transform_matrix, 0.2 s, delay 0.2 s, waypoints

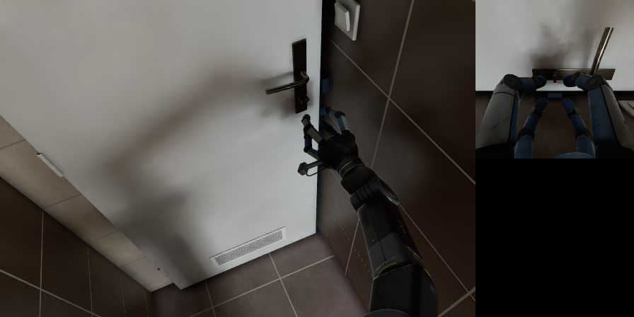R 708 17 964, 70 71 0, 51 -50 71, 44, tips 0 -30 146, 30 0 146, 0 30 146, -30 0 146. Camera 135 -155 1613, 49 38 -78, 42 -89 -17
matrix: -0.503 0.505 0.701 0.708 0.495 -0.496 0.713 0.017 0.708 0.706 -0.001 0.964; gripper: 0.044; thumb: 0.000 -0.030 0.146; index: 0.030 0.000 0.146; middle: 0.000 0.030 0.146; ring: -0.030 0.000 0.146

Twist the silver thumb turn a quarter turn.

matrix: -0.502 0.505 0.702 0.731 0.497 -0.496 0.713 0.033 0.708 0.706 -0.002 0.965
